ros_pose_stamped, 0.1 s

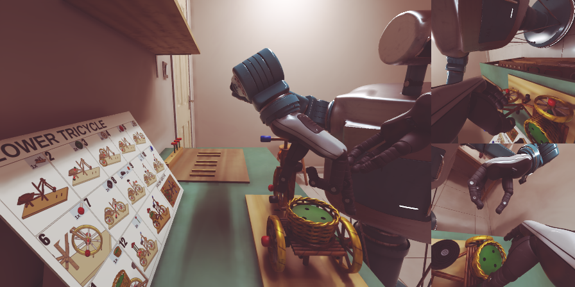R 594 -84 952, 1 1 -100, -4 100 1, 63, tips 15 -6 124, 15 100 125, 6 43 74. L 502 -38 989, 53 -53 -66, 83 49 27, 30, tips 15 -25 124, 21 -69 125, 4 -69 125. Base. Camera 923 10 1121, -69 -67 -25, -69 72 -1
right_pose: {position: {x: 0.5938, y: -0.0844, z: 0.9516}, orientation: {x: -0.018, y: 1.000, z: 0.005, w: 0.005}}
right_gripper: {position: 0.0632}
right_thumb: {thumb_x: 0.0146, thumb_y: -0.0064, thumb_z: 0.1244}
right_index: {index_x: 0.0149, index_y: 0.1003, index_z: 0.1254}
right_middle: {middle_x: 0.0062, middle_y: 0.0433, middle_z: 0.0741}
left_pose: {position: {x: 0.5016, y: -0.0382, z: 0.9891}, orientation: {x: 0.498, y: 0.762, z: -0.085, w: 0.405}}
left_gripper: {position: 0.0296}
left_thumb: {thumb_x: 0.0148, thumb_y: -0.0247, thumb_z: 0.1241}
left_index: {index_x: 0.0215, index_y: -0.0694, index_z: 0.1255}
left_middle: {middle_x: 0.0040, middle_y: -0.0692, middle_z: 0.1250}
base: {forward: 0.0000, left: 0.0000, turn_left: 0.000}

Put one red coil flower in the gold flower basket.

right_pose: {position: {x: 0.5932, y: -0.0844, z: 0.9538}, orientation: {x: -0.018, y: 1.000, z: 0.005, w: 0.005}}
right_gripper: {position: 0.0630}
right_thumb: {thumb_x: 0.0147, thumb_y: -0.0063, thumb_z: 0.1244}
right_index: {index_x: 0.0149, index_y: 0.1002, index_z: 0.1256}
right_middle: {middle_x: 0.0062, middle_y: 0.0431, middle_z: 0.0741}
left_pose: {position: {x: 0.5010, y: -0.0385, z: 0.9893}, orientation: {x: 0.498, y: 0.762, z: -0.085, w: 0.405}}
left_gripper: {position: 0.0297}
left_thumb: {thumb_x: 0.0150, thumb_y: -0.0246, thumb_z: 0.1241}
left_index: {index_x: 0.0215, index_y: -0.0694, index_z: 0.1254}
left_middle: {middle_x: 0.0041, middle_y: -0.0692, middle_z: 0.1248}
base: {forward: 0.0001, left: 0.0001, turn_left: 0.000}
